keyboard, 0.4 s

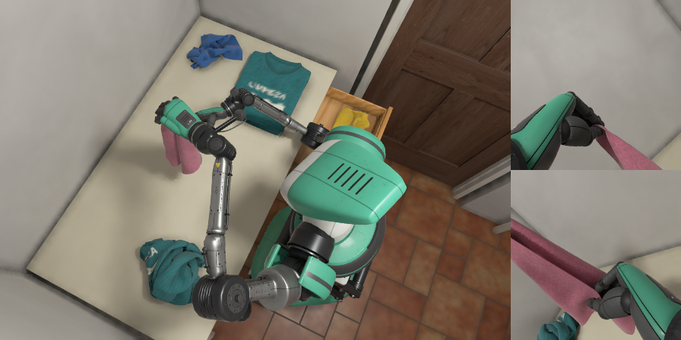R -178 1147 548, -32 22 -92, -95 0 33, 0, tips 15 39 125, 21 49 125, 2 48 126, -13 47 121, -27 49 109. L -213 875 497, -50 76 41, 57 65 -50, 0, tips 14 -43 124, 22 -51 126, 4 -45 125, -12 -47 122, -28 -49 109. Base. Camera 2187, 2 93 35, 100 -2 0

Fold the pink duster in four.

R> d28 r18 w26 i15 l4 L> a3 f9 s39 k4 q1 l6
